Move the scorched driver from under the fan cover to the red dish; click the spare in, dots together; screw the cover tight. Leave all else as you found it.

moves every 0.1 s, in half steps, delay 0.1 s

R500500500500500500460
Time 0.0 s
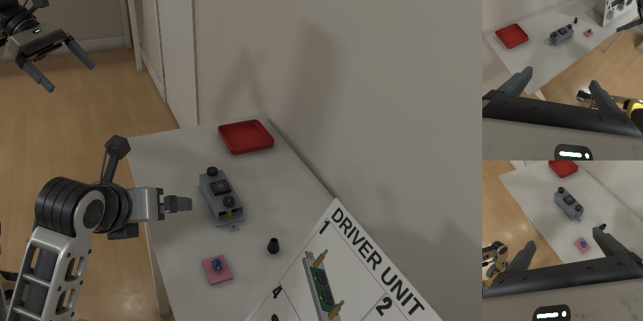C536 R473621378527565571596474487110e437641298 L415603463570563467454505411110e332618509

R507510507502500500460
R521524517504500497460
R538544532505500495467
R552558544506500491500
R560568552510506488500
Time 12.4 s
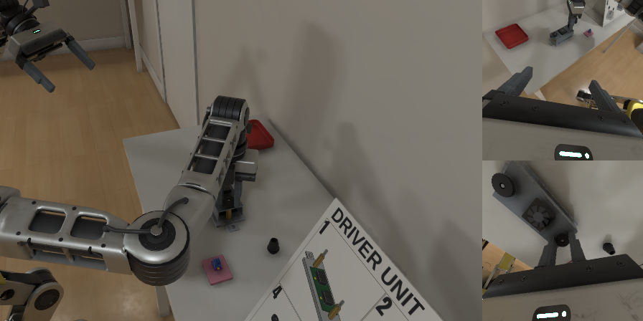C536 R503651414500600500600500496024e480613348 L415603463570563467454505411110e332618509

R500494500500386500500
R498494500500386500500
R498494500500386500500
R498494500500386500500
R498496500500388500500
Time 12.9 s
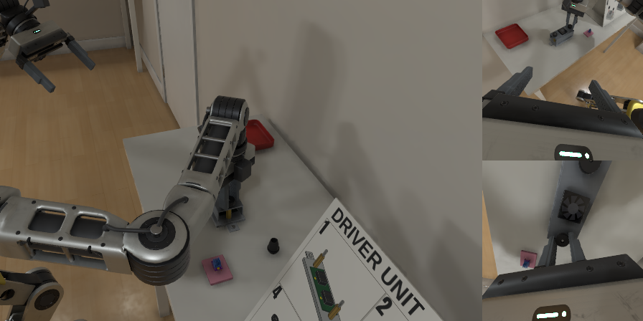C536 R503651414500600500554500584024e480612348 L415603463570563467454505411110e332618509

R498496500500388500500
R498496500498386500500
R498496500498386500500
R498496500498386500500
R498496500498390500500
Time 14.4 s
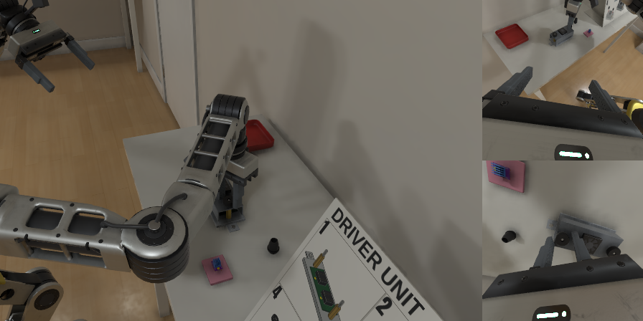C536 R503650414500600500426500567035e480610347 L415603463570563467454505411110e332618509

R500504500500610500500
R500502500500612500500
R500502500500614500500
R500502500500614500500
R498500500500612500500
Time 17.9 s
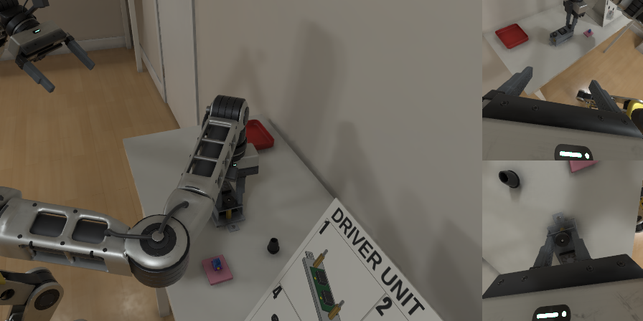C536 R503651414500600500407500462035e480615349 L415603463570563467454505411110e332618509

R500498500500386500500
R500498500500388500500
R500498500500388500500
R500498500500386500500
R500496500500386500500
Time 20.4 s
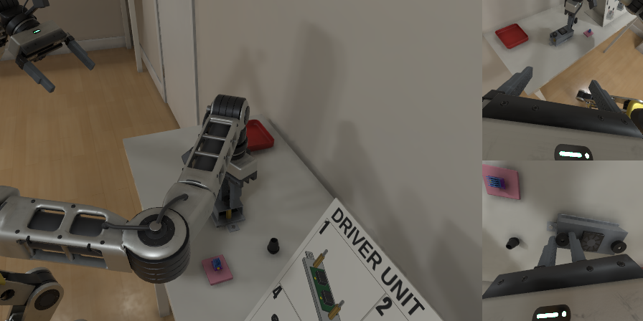C536 R503650414500600500425500566024e480611348 L415603463570563467454505411110e332618509

R498498498500466500500
R500498498500488500500
hold
hold
R500498500500522500510
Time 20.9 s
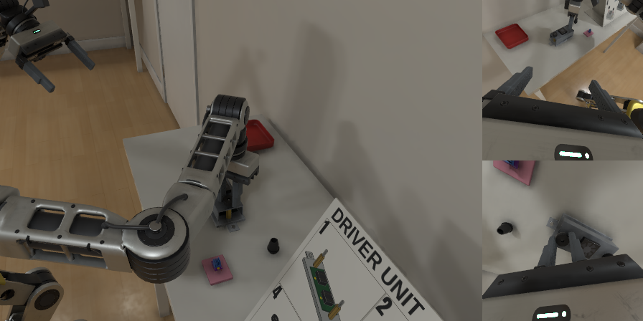C536 R503650414500600500412500547024e480611348 L415603463570563467454505411110e332618509

R498498500500550500500
R498500500500578500500
R500504500500600500500e499498496
R500504500500610500500
R500502500500614500500
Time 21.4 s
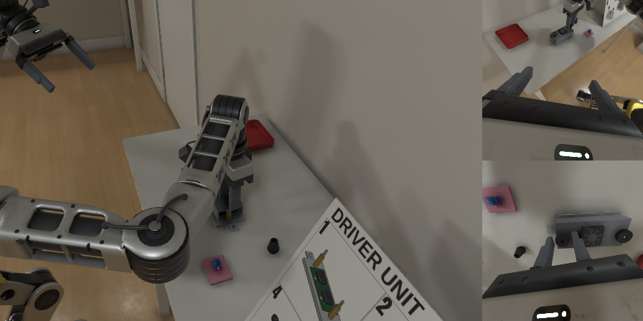C536 R503650414500600500457500590034e480611348 L415603463570563467454505411110e332618509

R500502500500614500500
R500502500500614500500
R500500500500612500500
R500500500500612500500
R500500500500614500500
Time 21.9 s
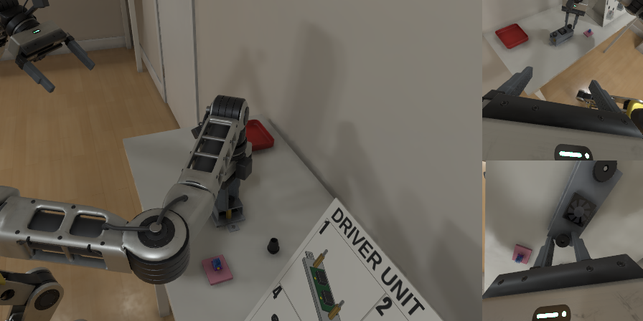C536 R503651414500600500556500583034e480611348 L415603463570563467454505411110e332618509

R500500500500614500500
R500500500500612500500
R500500500500612500500
R500500500500614500500
R500500500500614500500e499498496
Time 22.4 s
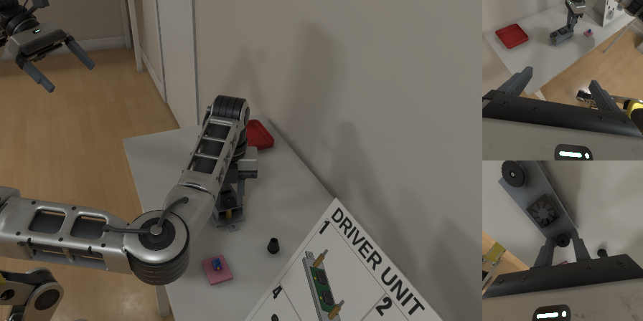C536 R503651414500600500600500493034e480613348 L415603463570563467454505411110e332618509

R500500500500612500500
R500498500500612500500
R500500500500614500500
R500500500500614500500
R500500500500612500500
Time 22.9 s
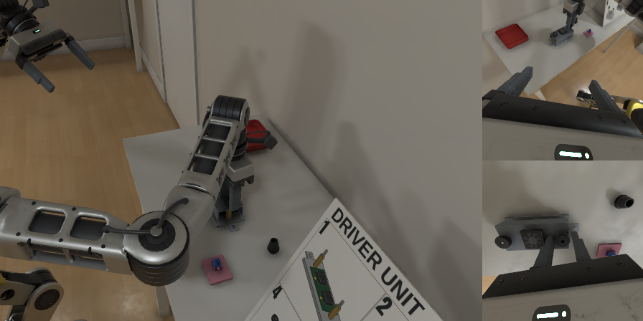C536 R503651414500600500544500410034e480613348 L415603463570563467454505411110e332618509

R500500500500612500500
R500500500498614500500
R500500500498614500500
R500500500500612500500
R500500500500612500500
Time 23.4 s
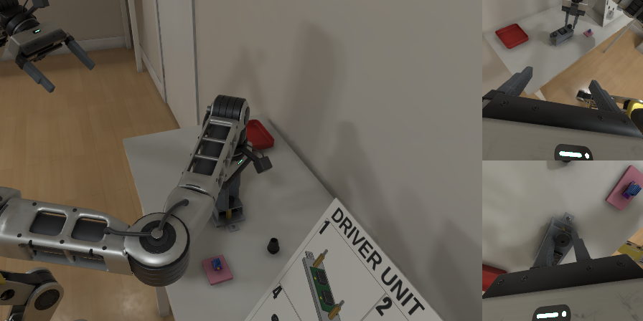C536 R503651414500600500444500417034e480614349 L415603463570563467454505411110e332618509

R500500500500614500500
R500500500500610500500
R500500498500590500500
R500500500500564500500
R500500500500534500500
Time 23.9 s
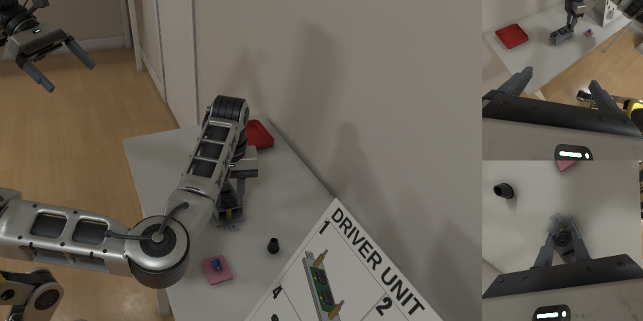C536 R503651414500600500400500494034e480616349 L415603463570563467454505411110e332618509

hold
R500500500
hold
R500500500500496500465
R500500500500474500500
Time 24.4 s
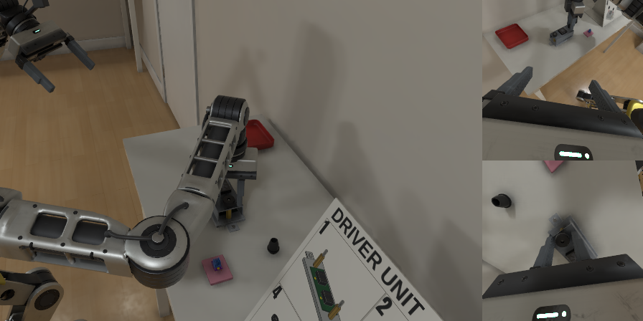C536 R503651414500600500400500504034e480616349 L415603463570563467454505411110e332618509

R500498500500446500500
R500498500500418500500e502488498
R500498500500398500500
R500496500500390500500
R500496500500388500500
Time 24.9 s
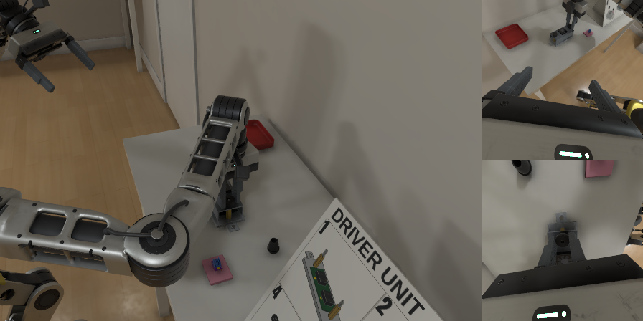C536 R503651414500600500419500441024e480614348 L415603463570563467454505411110e332618509

R500496500500386500500
R500496500500386500500
R500494500500386500500
R500494500500388500500
R500494500500388500500
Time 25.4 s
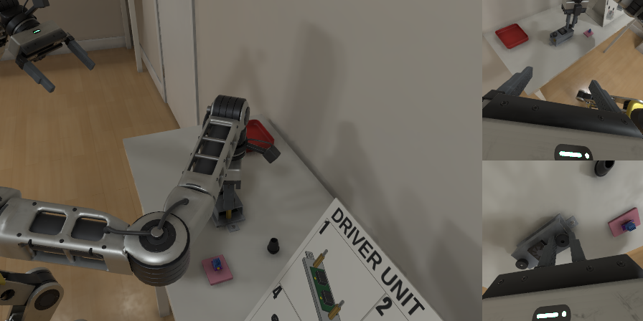C536 R503651414500600500510500400024e480613348 L415603463570563467454505411110e333618509

R500494500500386500500
R500494500500386500500
R500494500500386500500
R500494500500386500500
R500494500500388500500
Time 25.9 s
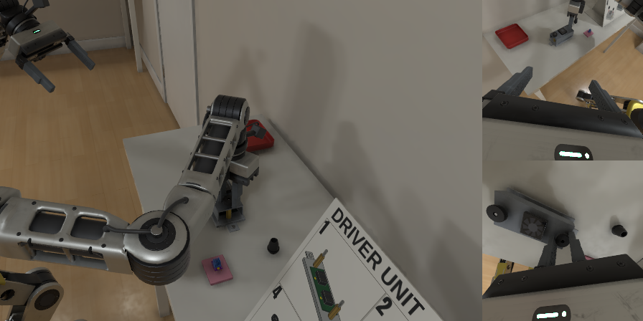C536 R503651414500600500591500459024e480613348 L415603463570563467454505411110e333618509

R500494500500388500500
R500494500500386500500
R500494500500386500500
R500494500500386500500
R500494500500388500500
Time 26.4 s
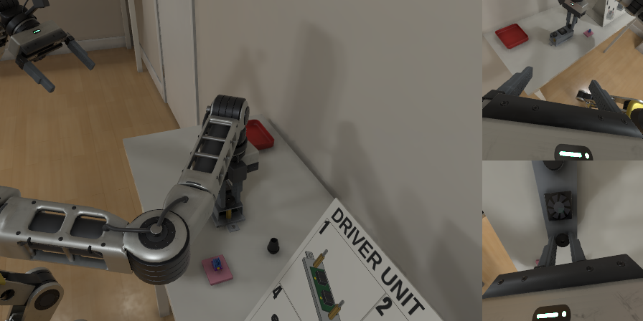C536 R503651414500600500582500558024e480612348 L415603463570563467454505411110e333618509

R500494500500390500500
R500494500500406500500
R500494500500430500500
R500494500500462500500
hold
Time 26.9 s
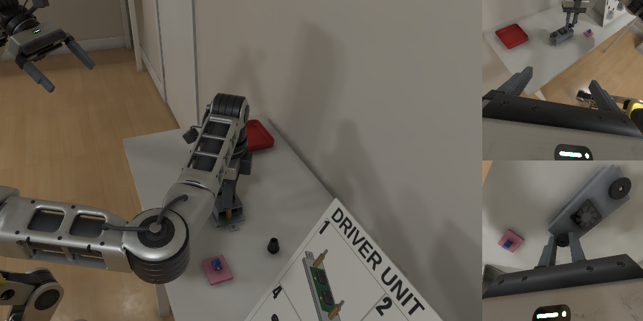C536 R503649414500600500514500599024e480611348 L415603463570563467454505411110e333618509

hold
hold
hold
hold
R500486500500510500500
R496472499500522500500
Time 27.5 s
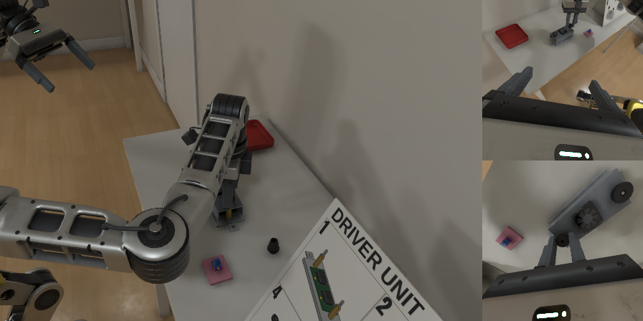C536 R503650414500600500513500599024e480611348 L415603463570563467454505411110e332618509

R476468490500530500500
R454478482500534500500e497488470
R441496476500536500500
R439518476500536502500
R445538477500536502500
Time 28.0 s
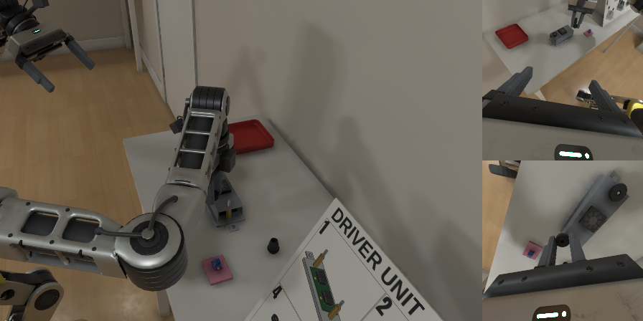C536 R493645410501600500541499591024e480609343 L415603463570563467454505411110e332618509

R454550482500536502500
R467560487498536502500
R480564491498536500500
R491552495500532500500
R498532498502524500500
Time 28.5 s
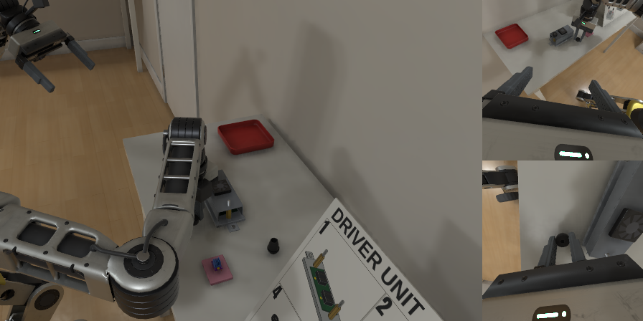C536 R484660407500600499568501573024e478613336 L415603463570563467454505411110e332618509

R502516500500514500500
hold
hold
hold
R500502500500500500514
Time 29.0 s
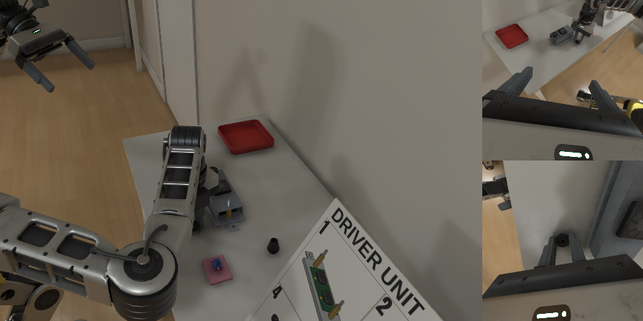C536 R484662407500600500575500566024e477615335 L415603463570563467454505411110e332618509

hold
hold
hold
R500490502500506500500
R500472502500516500500
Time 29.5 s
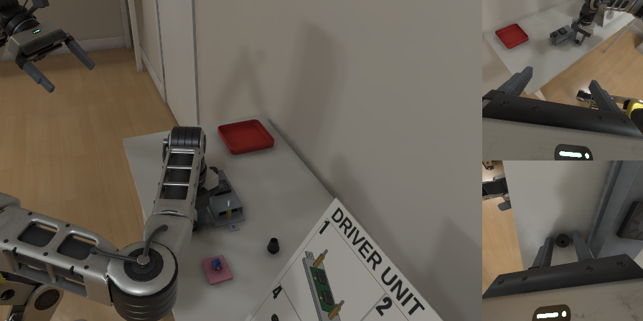C536 R484663407500600500575500566038e477615335 L415603463570563467454505411110e332618509

R501454506500526500500
R504438513500534500500
R506434525500538500500
R509438539500538500500
R513448552500538500500e512468557
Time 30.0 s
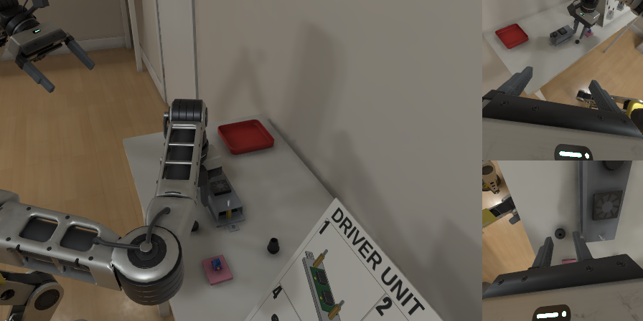C536 R485648411500600500590500543038e479612340 L415603463570563467454505411110e332618509

R515458562500538500500e511460561
R518470568500538500500e506462566 Le500502500
R518482570500538500500e502476567
R519496572500538498500e498486567
R519510572500538498500
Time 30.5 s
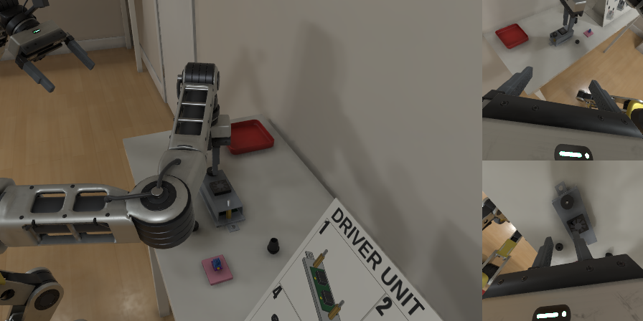C536 R490640428499600500600501508038e481603357 L415603463570563467454505411110e333618509

R515528562502538500500
R512546547502536500500
R509552527502534498500
R504542511500530498500
R500524502500532500500
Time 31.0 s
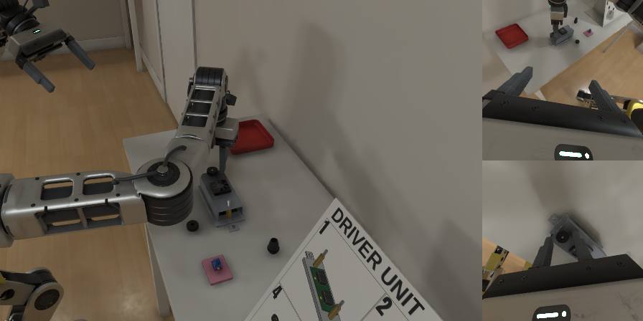C536 R493649440500600500597500475038e479606370 L415603463570563467454505411110e333618509

R500510500500542500500
R500502498502564500500
R498500500502590500500
R500500500500606500500
R500500500498612500500
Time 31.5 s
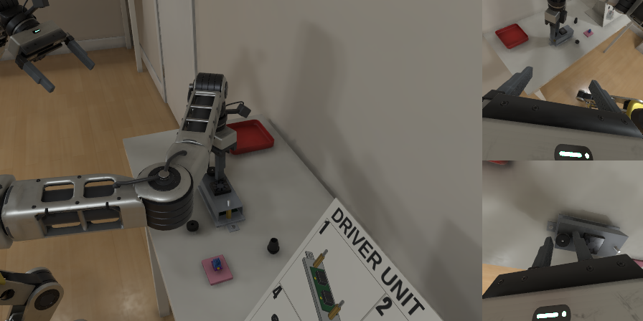C536 R493651440500600501566501425038e479608370 L415603463570563467454505411110e333618509

R500500500500614500500
R500500500500614500500
R500500500500600500500
R500500500500576500500
R500500500500548500500
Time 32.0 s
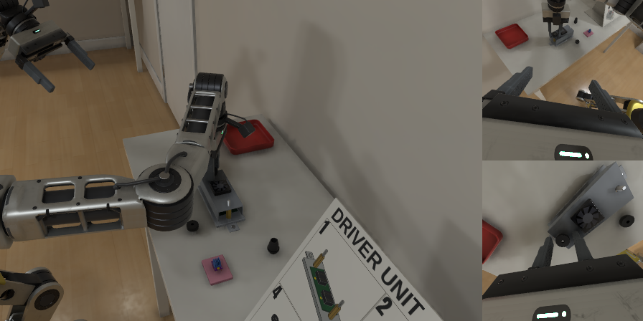C536 R493651440500600500475500403038e479608370 L415603463570563467454505411110e332618509

R500500500500522500500
hold
hold
R500500500500498500462
hold
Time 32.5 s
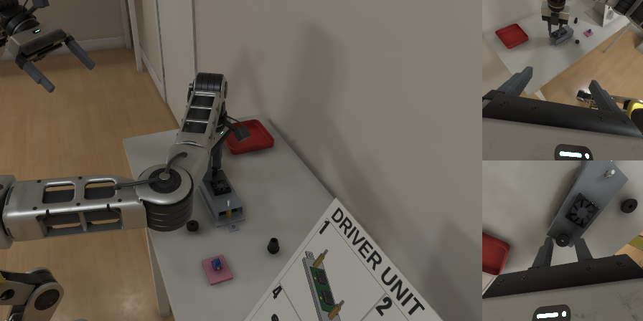C536 R493651440500600500461500408038e479609370 L415603463570563467454505411110e332618509

hold
hold
R500500500500494500500
R500500500500466500500
R500498500500434500500
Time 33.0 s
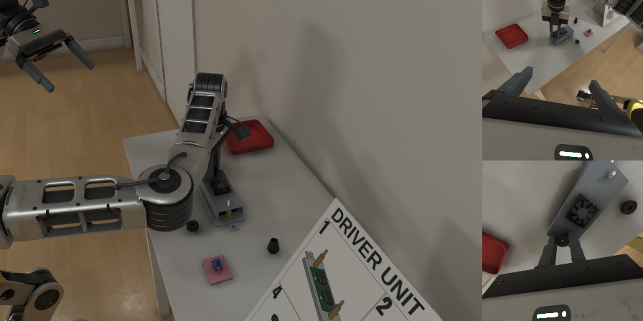C536 R493651440500600500465500406024e479609370 L415603463570563467454505411110e333618509

R500498500500410500500
R500498500500394500500
R500496500500388500500
R500496500500388500500
R500496500500386500500
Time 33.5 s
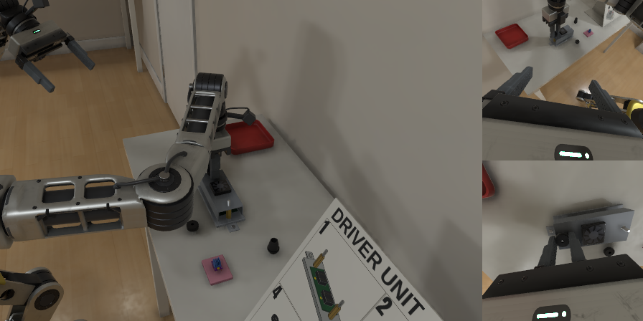C536 R493651440500600500551500414024e479608370 L415603463570563467454505411110e333618509

R500496502500386500500
R500494502500386500500
R500494502500388500500
R500494502500388500500
R500494502500386500500
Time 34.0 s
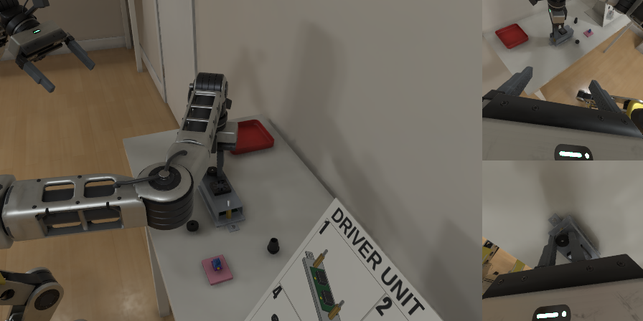C536 R493651440500600500600500501024e479608370 L415603463570563467454505411110e333618509

R500494502500386500500
R498494502500386500500
R498494500500386500500
R498494500500386500500
R498494500500386500500
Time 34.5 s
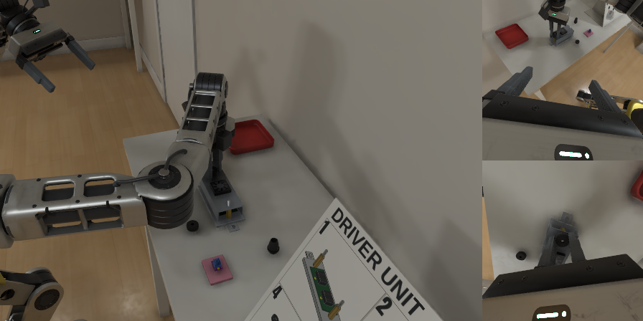C536 R493651440500600500549500587024e479607370 L415603463570563467454505411110e333618509

R498494500500388500500
R498494500500388500500
R498494500500386500500
R498494500500386500500
R498494500500388500500
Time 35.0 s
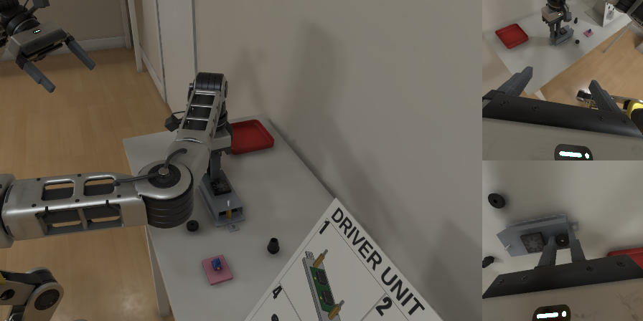C536 R493651440500600500450500587024e479607370 L415603463570563467454505411110e333618509

R498494500500400500500
R498494498500416500500
R498494498500450500500
hold
hold
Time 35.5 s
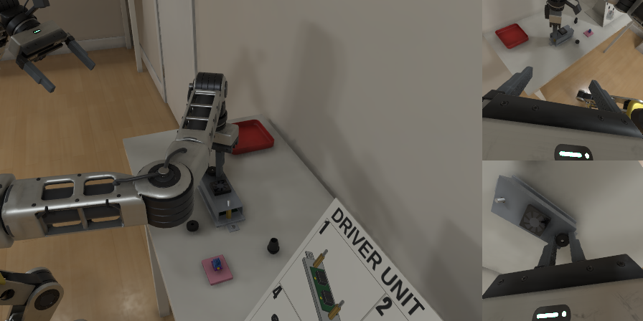C536 R493651440500600500406500533024e479606370 L415603463570563467454505411110e333618509

hold
R500496498500522500511
R500496498500550500500
R500498498500580500500
R500504500498602502500e500496500
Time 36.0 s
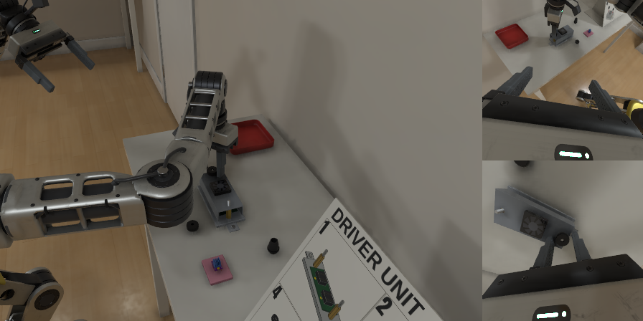C536 R493650440501600501416500555035e479606370 L415603463570563467454505411110e333618509

R500504500498612502500
R500502500500612500500
R500504500500612498500
R500502500500614500500
R500500500500614500500
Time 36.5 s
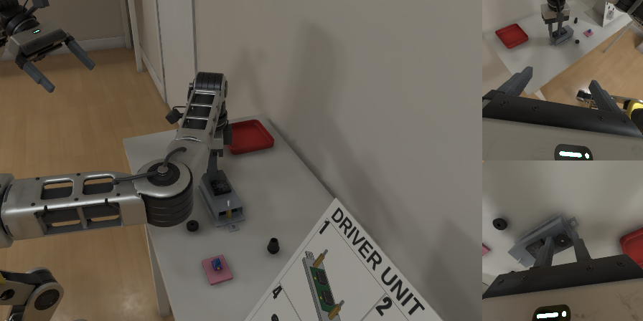C536 R493651440500600500503500600035e479606370 L415603463570563467454505411110e332618509

R500500500500614500500
R500502500500612500500
R500500500500612500500
R500500500500614500500
R500500500500614500500
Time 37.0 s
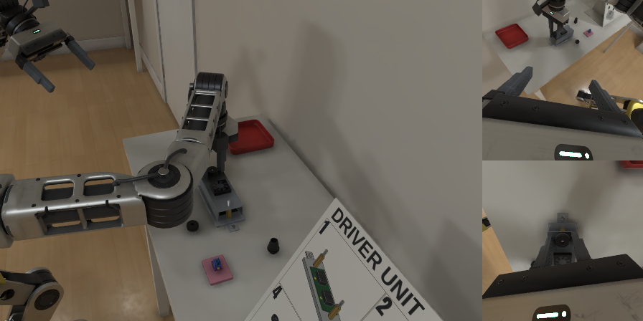C536 R493651440500600500588500548035e479607370 L415603463570563467454505411110e332618509

R500500500500612500500
R500500500500612500500
R500500500500614500500
R500500500500614498500
R500500500500612498500
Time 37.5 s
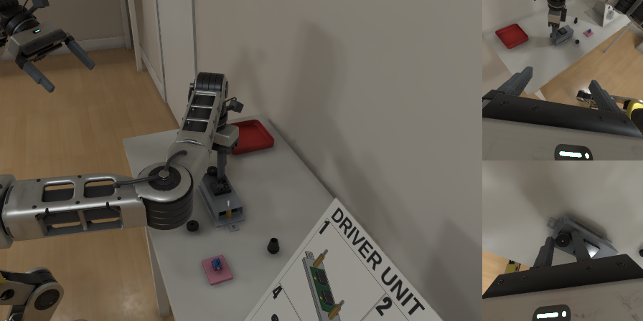C536 R493651440500600500585500448035e479608370 L415603463570563467454505411110e332618509

R500500500500612500500
R500500500500614500500
R500500500500614500500e500498502
R500500500500612500500
R500498500500614500500
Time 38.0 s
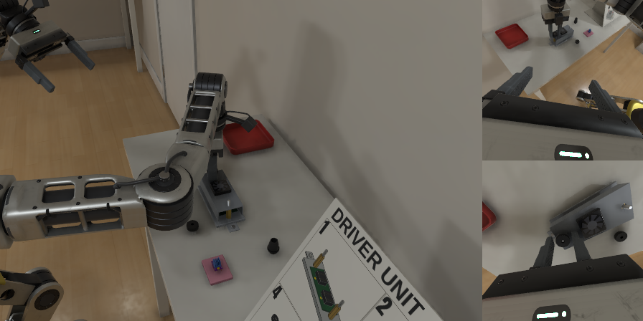C536 R493651440500600500498500400035e479608371 L415603463570563467454505411110e333618509

R500500500500614500500
R500500500500612500500
R500500500500612500500
R500500500500610500500
R500500500500590500500
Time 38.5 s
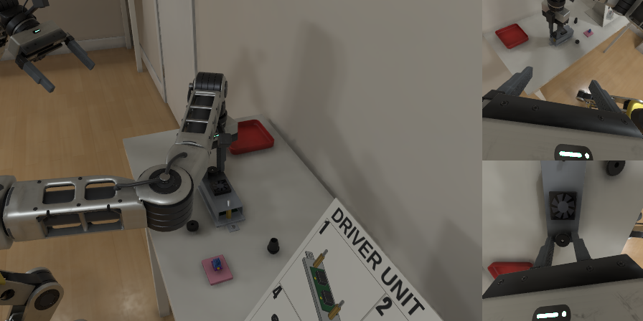C536 R493651440500600500413500451035e479609371 L415603463570563467454505411110e333618509

R500500500500564500500
R500500500500534500500
R500500500500512500500
hold
hold
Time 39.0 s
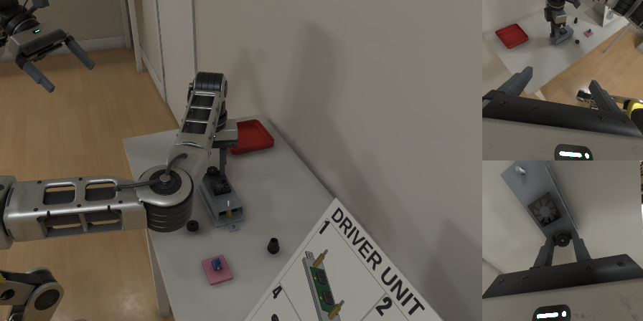C536 R493651440500600500401500489035e479610371 L415603463570563467454505411110e333618509

R500500500500478500465
R500500500500450500500
R500498500500422500500
R500498500500400500500
R500498500500390500500
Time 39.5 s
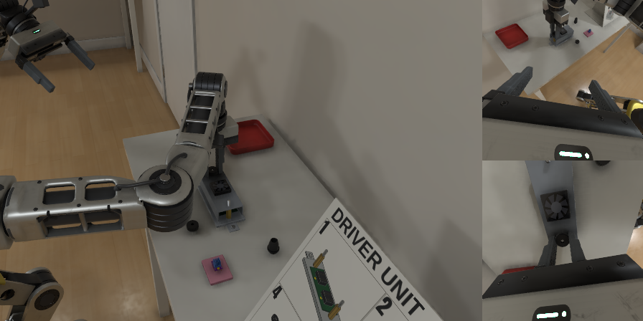C536 R493651440500600500414500449024e479609371 L415603463570563467454505411110e333618509

R500496500500386500500
R500496500500386500500
R500496500500386500500
R500494500500388500500
R500494500500388500500
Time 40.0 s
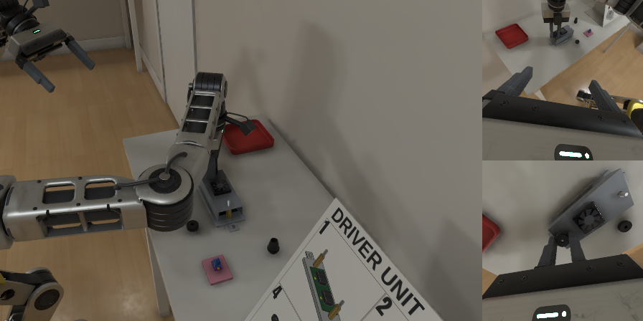C536 R493651440500600500501500400024e479609370 L415603463570563467454505411110e333618509

R500494500500386500500
R500494500500386500500
R500494500500386500500
R500494500500386500500
R500494502500388500500
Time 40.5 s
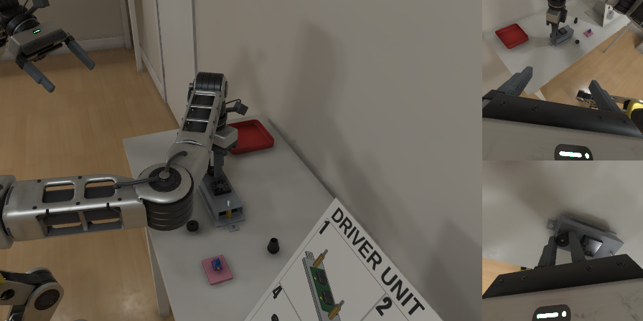C536 R493651440500600500587500450024e479608370 L415603463570563467454505411110e333618509

R500494502500388500500
R500494502500386500500
R500494500500386500500
R500494500500386500500
R498494500500386500500
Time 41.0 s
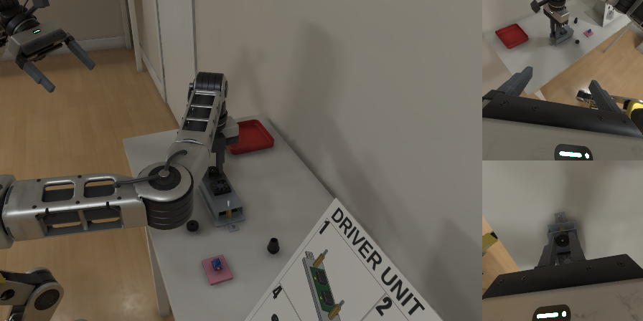C536 R493651440500600500587500550024e479607370 L415603463570563467454505411110e333618509

R498494500500388500500
R498494500500388500500
R498496500500386500500
R498496500500386500500
R498496500500386500500
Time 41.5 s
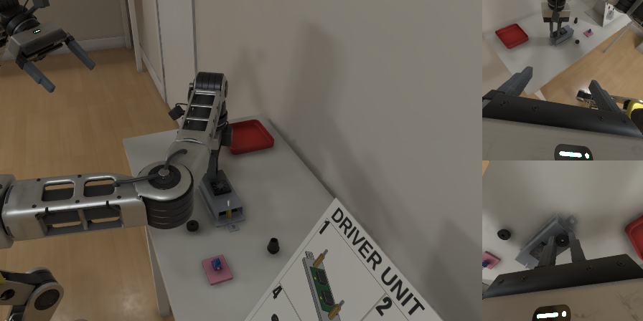C536 R493651440500600500501500600024e479607370 L415603463570563467454505411110e333618509

R498496500500386500500
R498496500500386500500
R498496500500390500500
R498496500500412500500
R498496498500436500500
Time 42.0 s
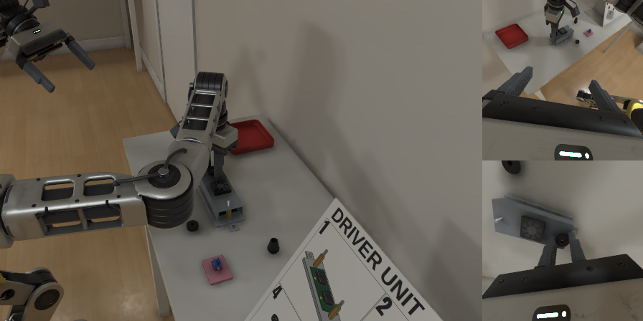C536 R493651440500600500415500553024e479607370 L415603463570563467454505411110e333618509

R500496498500466500500
R500496498500488500500
hold
hold
R500496500500522498511
